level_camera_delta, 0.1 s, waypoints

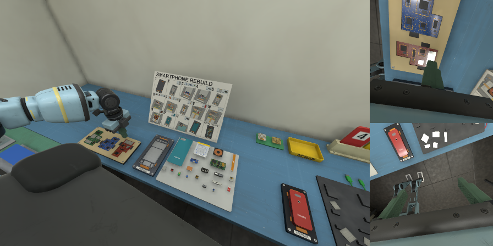R 458 238 -44, 0 100 0, 88 0 -48, 110. L -296 492 441, 0 100 0, 39 0 92, 0. Base. Head 29 43. Camera 1380, 0 68 73, 100 0 0

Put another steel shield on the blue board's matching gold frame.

R500501501500500500500 L500500500500500500501 B498491487 E499500
